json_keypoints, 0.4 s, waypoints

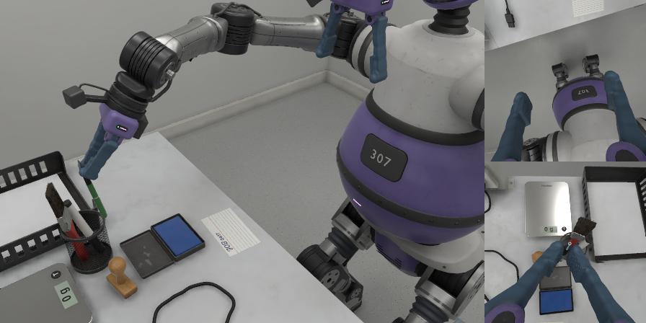R 760 -164 241, 58 -10 -81, -27 -96 -7, 7. L 375 35 404, 0 0 -100, 0 -100 0, 100. Camera 910 467 697, -48 -64 -60, -80 59 1
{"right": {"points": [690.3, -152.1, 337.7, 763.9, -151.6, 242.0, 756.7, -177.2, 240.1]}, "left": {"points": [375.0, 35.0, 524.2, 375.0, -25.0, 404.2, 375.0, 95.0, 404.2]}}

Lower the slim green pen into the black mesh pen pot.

{"right": {"points": [694.6, -162.3, 322.9, 780.1, -167.9, 238.3, 776.3, -187.8, 238.2]}, "left": {"points": [375.1, 35.1, 524.2, 375.0, -24.9, 404.2, 375.1, 95.1, 404.1]}}
